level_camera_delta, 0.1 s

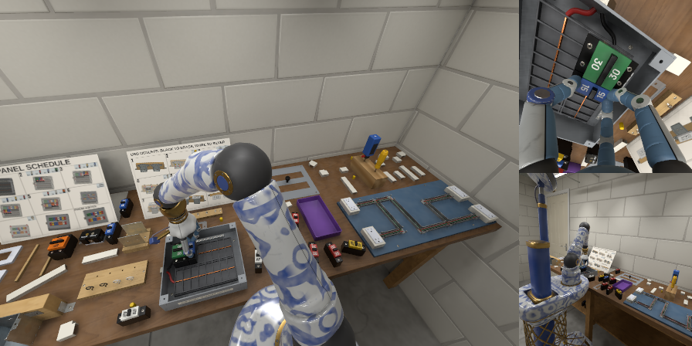R -249 667 369, 2 100 -1, -23 1 97, 28, tips 0 -47 149, 6 7 146, -7 8 147. Base. Camera 1625, 0 67 74, 100 0 0

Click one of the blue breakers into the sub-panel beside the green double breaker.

R499499504501500501526t500470496i505503500m490495498 B500500500
